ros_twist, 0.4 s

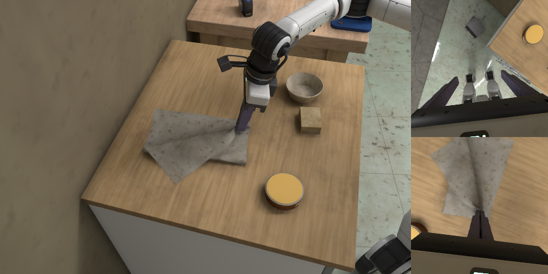R 461 -507 22, 17 -11 -98, -52 -85 0, 2. L 371 -31 179, 0 0 -100, 0 -100 0, 128. Camera 799 13 730, -26 -58 -77, -88 47 -6

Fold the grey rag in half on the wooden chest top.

right_twist: {linear: {x: -0.001, y: 0.001, z: -0.001}, angular: {x: 0.00, y: 0.00, z: 0.00}}
right_gripper: {position: 0.030}
left_twist: {linear: {x: 0.000, y: 0.000, z: 0.000}, angular: {x: 0.00, y: 0.00, z: 0.00}}
left_gripper: {position: 0.128}
